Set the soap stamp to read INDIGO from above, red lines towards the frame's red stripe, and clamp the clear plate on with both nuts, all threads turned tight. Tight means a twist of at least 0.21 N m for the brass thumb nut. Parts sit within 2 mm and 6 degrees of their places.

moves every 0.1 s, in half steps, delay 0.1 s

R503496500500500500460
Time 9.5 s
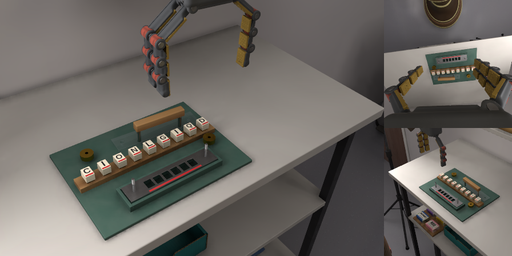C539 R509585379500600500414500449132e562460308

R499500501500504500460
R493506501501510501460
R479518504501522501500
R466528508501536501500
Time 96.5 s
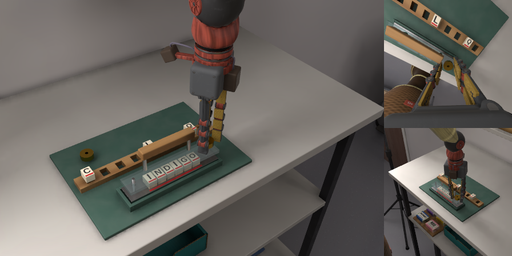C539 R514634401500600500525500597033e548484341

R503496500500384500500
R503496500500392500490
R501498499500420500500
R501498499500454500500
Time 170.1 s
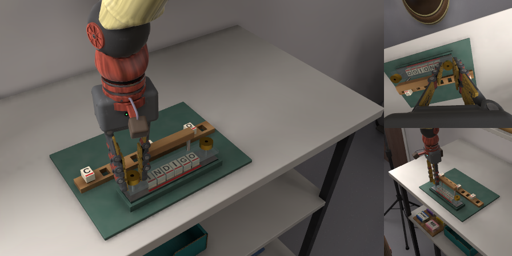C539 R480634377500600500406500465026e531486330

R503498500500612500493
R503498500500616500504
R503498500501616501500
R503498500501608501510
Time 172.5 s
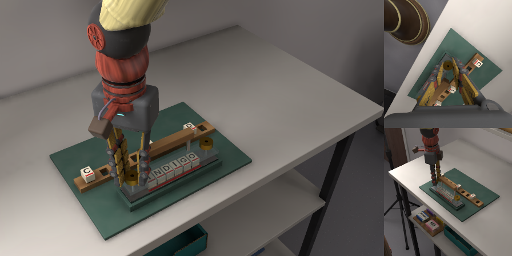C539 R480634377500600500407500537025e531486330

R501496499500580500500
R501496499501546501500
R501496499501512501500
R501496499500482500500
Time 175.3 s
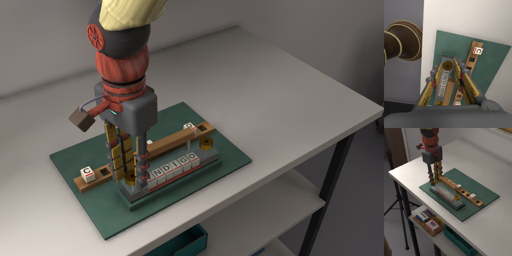C539 R480634377500600500418500557032e531486330

R501498499500392500500
R503496500500398500489
R503496500500424500500
R503496500500454500500
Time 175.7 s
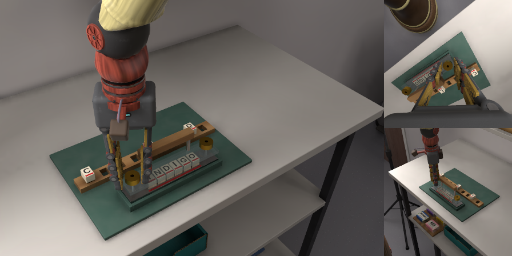C539 R480635377500600500401500484032e531486330

R503498497500480500500
hold
hold
R503496500
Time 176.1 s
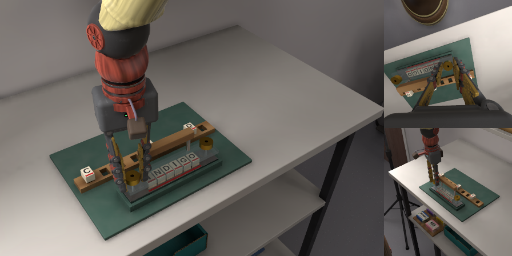C539 R480635377500600500407500464027e531486330

hold
R503496500500500500493
R503496500501500501504
hold
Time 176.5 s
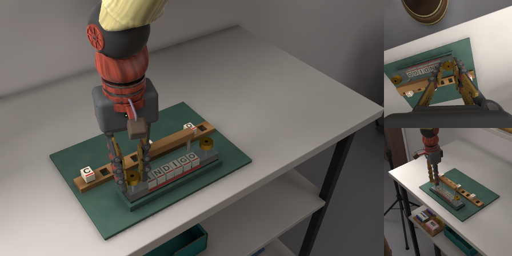C539 R480635377501600500407500464025e531486330

hold
R501496501500510500500
R501494501500524500500
R501496501499556501500
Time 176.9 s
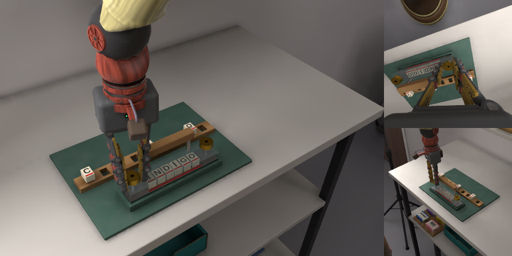C539 R480635377500600500406500466025e531486330

R501496501499588501500
R501494501500606500500
R501494501500610500500
R503496500501610501500
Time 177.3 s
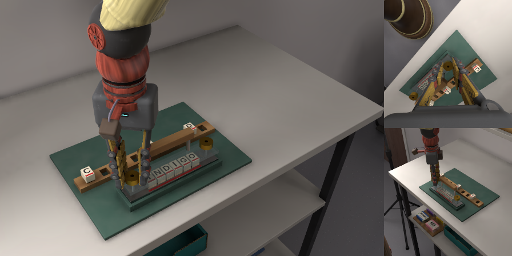C539 R480635377500600499402500520025e531486331

R503496500501606501510
R503494500501578501507
R503494503500546500500
R503494503500512500500
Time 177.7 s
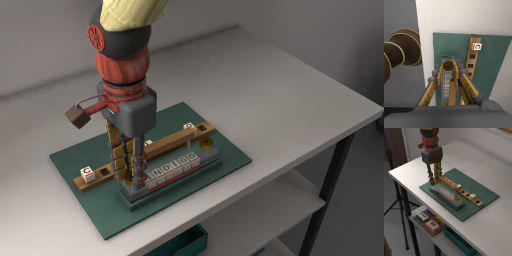C539 R480635377500600500438500579026e531486330

R503496500500482500500
R503498497500442500500
R503498497500406500500
R503498497500388500500
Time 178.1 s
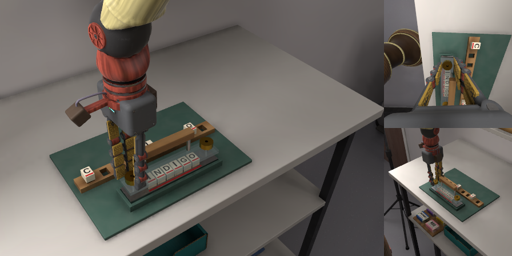C539 R480634378500600500430500571032e531486330

R501496499500386500500
R501496499500386500500
R503496500500390500488
R503498500500420500500
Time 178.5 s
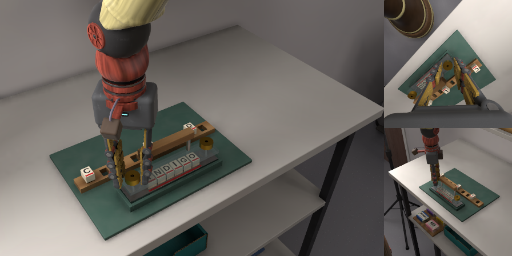C539 R480634377500600500400500497032e531486330

R503496500501454501500
R501496499501490501500
R503496497500518500500
R504498499500558500500
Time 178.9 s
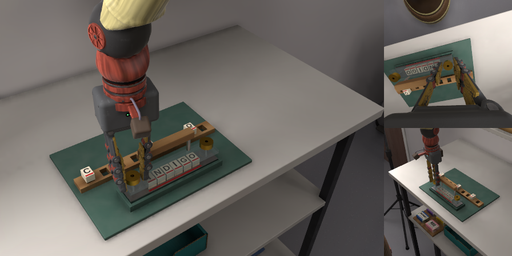C539 R480634377500600500408500460029e531486330

R503498500500594500500
R501496501500612500500
R501496501500612500493
R503496503501586501504
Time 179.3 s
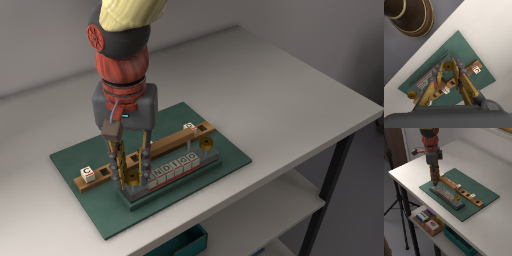C539 R480635377501600500401501516026e531486330

R504496504501558501500
R503496503501542501500
R503496503501540501500
R503496503501540501500
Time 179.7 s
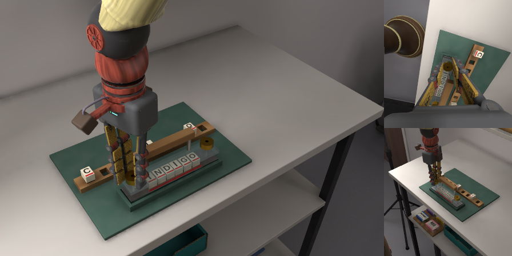C539 R480635377500600500420501560025e531486330

R503496500500500500510
R503496500500484500507
hold
hold
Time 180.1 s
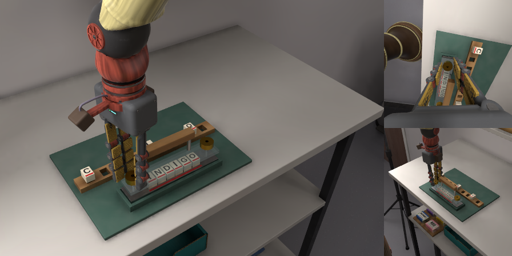C539 R480635377500600499425501566035e531486331

hold
hold
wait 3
R503494497
R503486497
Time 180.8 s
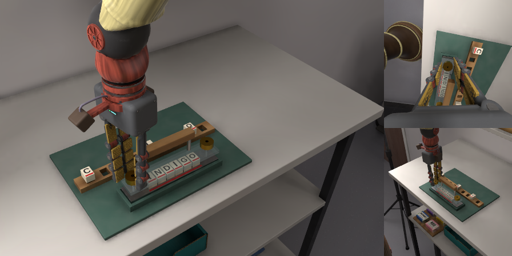C539 R480635377500600500425500566032e531486330

R503472500
R503448500
R503432500501500501503
R510434504501502501500
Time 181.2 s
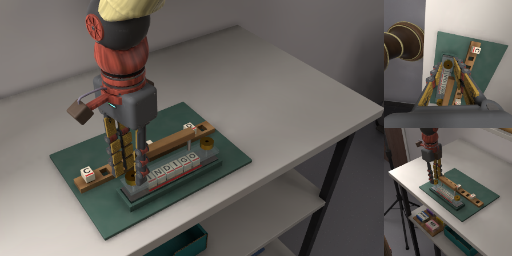C539 R480630377500600500425500566032e533483328

R523450511500504500500
R542472528499510499500
R561488544499516499500
R580498555500522500500
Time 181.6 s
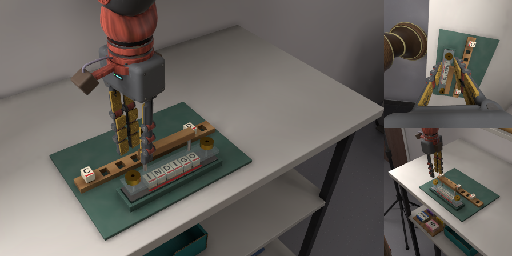C539 R484619380500600500427499568035e539478326

R592498561500524500500
R596496563500524500500
R592496561501524499500
R575500550501520499500
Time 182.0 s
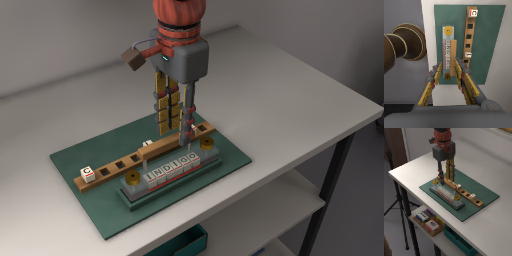C539 R501619392499600499439500579035e547477331

R555508538501516499500
R532528521
R514546509
R506546500
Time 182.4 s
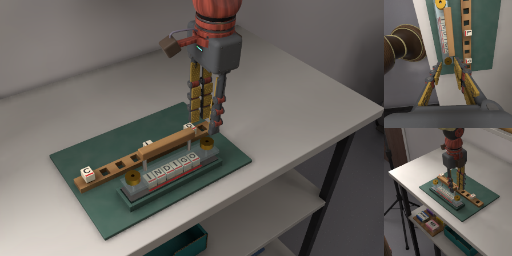C539 R513622401499600500449500586035e551479336

R503530500
R501512499
hold
hold
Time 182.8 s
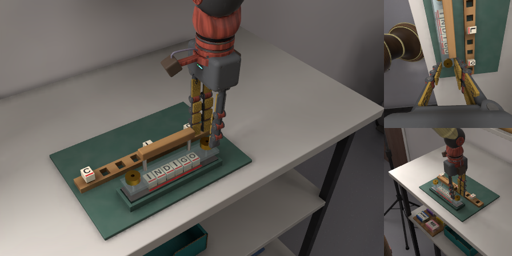C539 R514630401500600500449500586035e549482339

hold
R504506499
R504516499500502500500
R504520499
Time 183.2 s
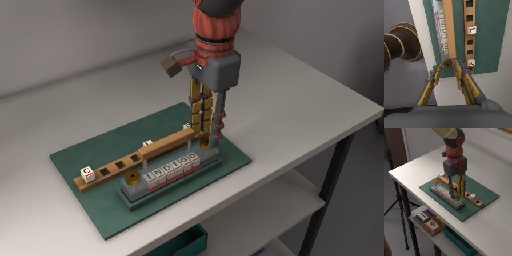C539 R514630401500600500449500586035e549482339

R503518497500500500500
R503510497
hold
hold
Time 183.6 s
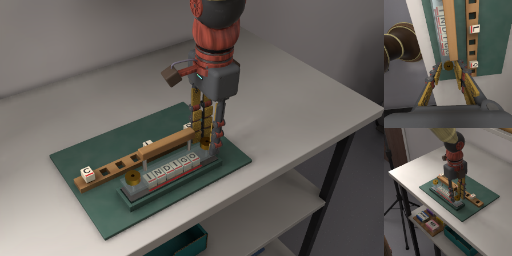C539 R514634401500600500449500586035e548485341

R503496500500500500486
hold
hold
R501498499
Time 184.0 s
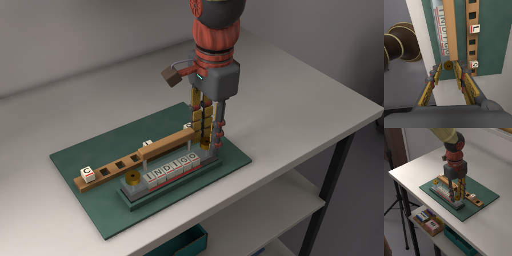C539 R514634401500600500449500586035e548485341

hold
hold
hold
hold
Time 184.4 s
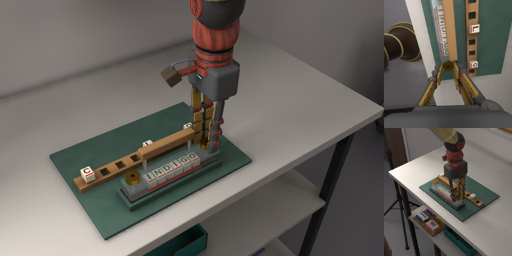C539 R514634401500600500449500586025e548485341

R503498497500500500493
R503498497500500500504
hold
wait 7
R503498497500510500500
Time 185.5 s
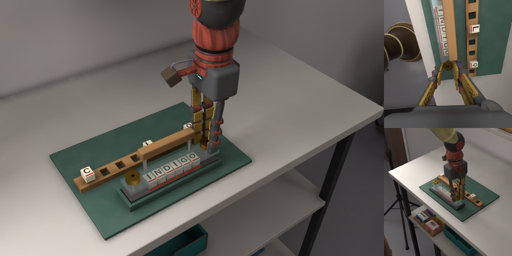C539 R514634401500600500449500586025e548485341

R503498497500524500500
R503498497499556501500
R503498497499580501500
R503498497500572500500
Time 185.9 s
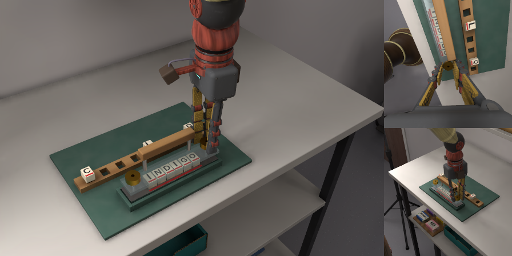C539 R514634401500600500466500594026e548485341

R504496499500552500500
R504496499500538500500
R506496497500536500500
R506498497500534500500
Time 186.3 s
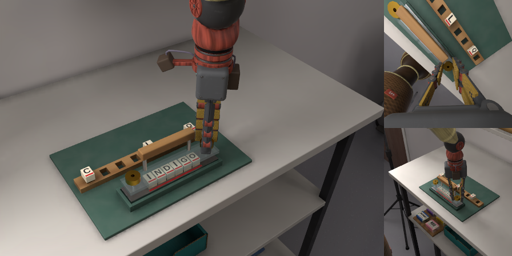C539 R513634401499600500507500600025e548485341

R506498497499536499500
R504498496499536499500
R501498499500534500500
R501498499500534500500
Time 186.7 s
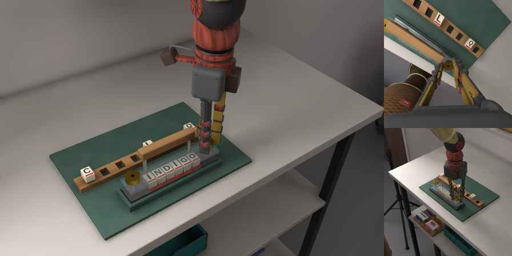C539 R514634401500600500532500595026e548485341

R504498499500536500500
R504498499500536500500
R504496499500534500510
R504496499500532500506
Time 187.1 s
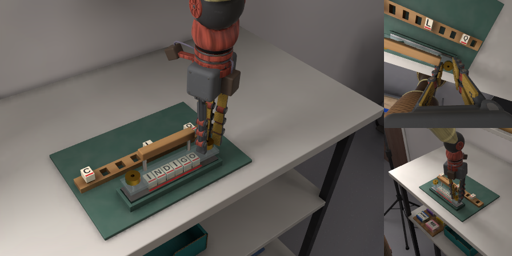C539 R514634401500600500554500584026e548485341

R506496497500526500500
R506496497500508500500
R506498497500484500500
R503496500500442500500
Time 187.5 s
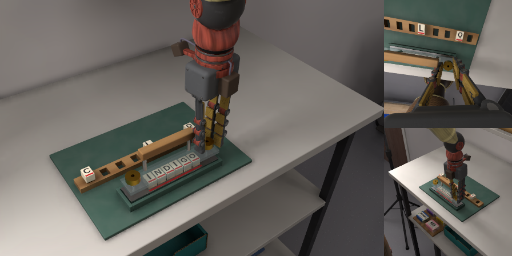C539 R514634401500600500567500575030e548484341

R500498500500406500500
R500496500500388500500
R503498500500386500500
R503496500500386500500
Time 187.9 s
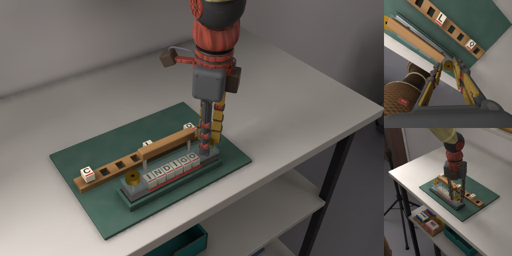C539 R514635401500600500515500599032e548485341

R503496500500390500489
R503496500500420500500
R503496500500454500500
R501498499500490500500
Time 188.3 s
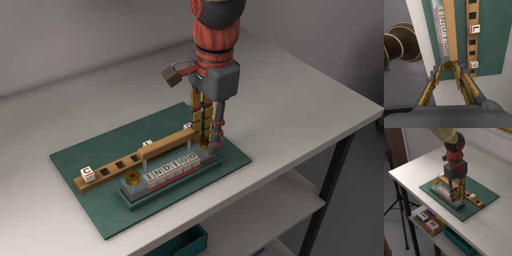C539 R514634401500600500445500583032e548485342

R501496499501518501500
R503498497500560500500
R503498497500590500500
R503498497500582500493
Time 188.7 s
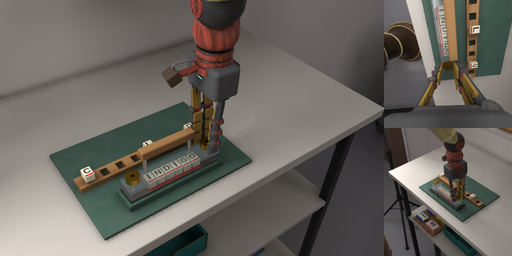C539 R514634401500600500455500589026e548485341

R504498499500558500500
R504496499500542500500
R504496499500540500500
R506496497500540500500
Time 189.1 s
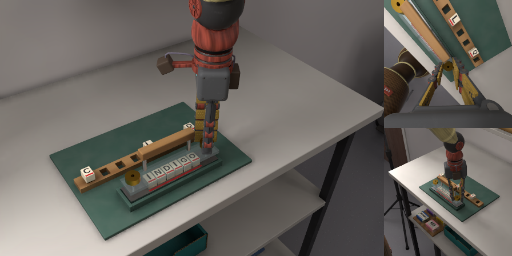C539 R513635401500600500500500600025e548485341

R506496497500538500500
R506496497499540499500
R501496499500492500500
hold
